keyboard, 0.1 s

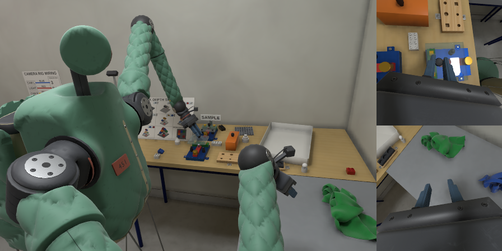R 262 513 644, 56 75 35, 52 0 -85, 41. L 9 657 1407, 52 78 -33, -54 0 -84, 18. Base. Camera 767, -3 39 92, 100 9 0

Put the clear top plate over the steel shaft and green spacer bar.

L> f3 x18
